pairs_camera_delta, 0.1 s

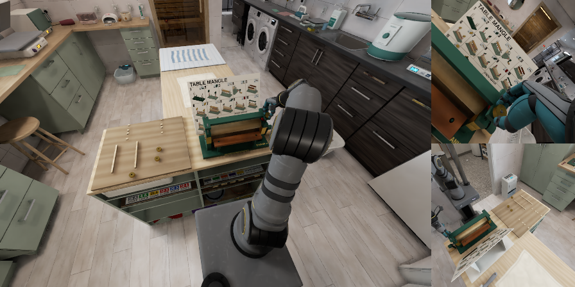R 248 -140 711, 0 62 79, -21 -77 60, 17, tips 7 23 104, 19 52 105, 3 55 105. Base. Head -13 52. Camera 685, 0 -62 -79

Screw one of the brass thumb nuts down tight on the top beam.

position x=+2 y=-1 z=+0 rotation rx=+0.0 ry=+3.1 rz=+3.9 grip=-15 thumb thumb_x=+13 thumb_y=+27 thumb_z=-10 index index_x=-2 index_y=-14 index_z=-6 middle middle_x=+0 middle_y=-11 middle_z=-4 | base forward=+0 left=+0 turn_left=+0.0 | head pan=-0.1 tilt=+0.0
